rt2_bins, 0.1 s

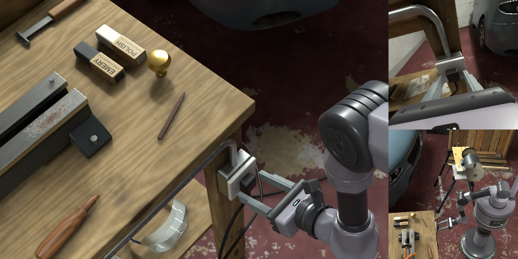R -15 -497 657, -1 -90 -43, -100 1 0, 58. Camera 383 -160 1718, -33 -43 -84, -69 72 -9

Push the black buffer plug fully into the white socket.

0 128 136 138 128 128 128 120
